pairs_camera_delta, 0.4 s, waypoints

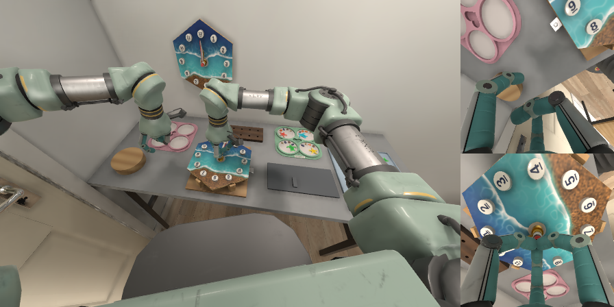R -39 -4 607, 0 65 76, -95 24 -21, 0, tips 0 -9 130, 7 2 130, -7 3 130. L -248 -28 556, -18 58 79, 91 40 -9, 46, tips 0 -29 102, 28 -16 147, -28 -16 147. Base. Camera 555, 0 -65 -76

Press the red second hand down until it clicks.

R: position x=+0 y=+4 z=+4 rotation rx=+0.0 ry=-1.3 rz=-1.5 grip=+4 thumb thumb_x=+0 thumb_y=-1 thumb_z=+2 index index_x=+2 index_y=+2 index_z=+2 middle middle_x=-2 middle_y=+2 middle_z=+2 | L: position x=+0 y=+0 z=+0 grip=-1 thumb thumb_x=+0 thumb_y=+0 thumb_z=+0 index index_x=+0 index_y=+0 index_z=+0 middle middle_x=+0 middle_y=-1 middle_z=+0 | base forward=+0 left=+0 turn_left=+0.0
